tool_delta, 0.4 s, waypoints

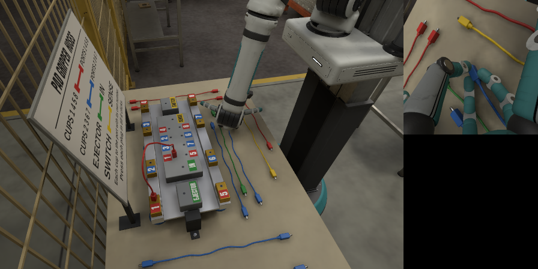R 117 646 714, 12 67 73, -11 74 -66, 16, tips 0 -12 146, 112 -36 130, 13 13 147, -13 13 147, -111 -36 131. Base. Camera 668, 1 73 69, 100 -1 0

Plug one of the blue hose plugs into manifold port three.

R500487489500500500486t500498500i499500501m492498500r506499500l498499498 B500500500
